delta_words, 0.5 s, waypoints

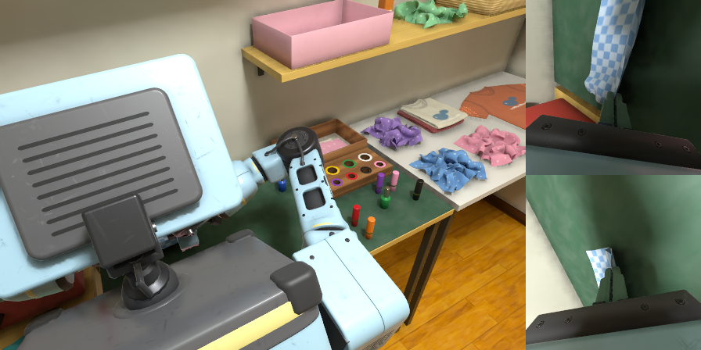R -274 721 644, -25 84 49, 36 54 -75, 2. L -428 720 569, -23 84 49, 37 54 -75, 2. Base. Camera 762, -4 63 78, 100 7 0

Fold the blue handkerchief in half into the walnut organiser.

R right 3 down 9 near 6 tipaway 0 close 2 L right 3 down 9 near 6 tipaway 0 open 1 B500500500
